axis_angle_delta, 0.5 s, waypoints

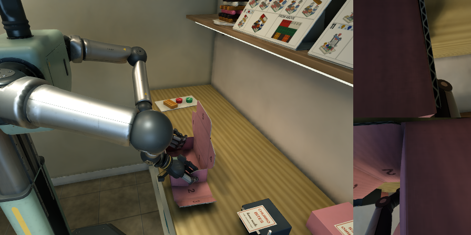R 573 -108 37, 76 0 -66, -1 100 -1, 0, tips 0 -8 144, 23 8 147, 0 7 146, -23 7 146. L 574 120 70, 86 10 -49, -1 98 18, 3, tips 0 12 143, 23 -12 145, 0 -9 145, -23 2 140. Base. Camera 362 -772 730, 17 85 -50, 98 -20 0

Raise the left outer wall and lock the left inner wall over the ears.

right position: 0.0 0.0 -1.2; rotation: -0.15 -0.98 0.14 2.7; thumb: 0.0 1.1 -0.5; index: 0.0 -0.7 -0.3; middle: 0.0 -0.7 -0.3; ring: 0.0 -0.5 -0.2
left position: 0.2 0.3 -2.2; rotation: 0.41 0.90 -0.13 2.0; gripper: 0.0; thumb: 0.0 -0.9 -0.4; index: 0.0 0.5 -0.1; middle: 0.0 0.3 -0.1; ring: 0.0 -0.8 0.5
base: 0.0 0.0 0.0
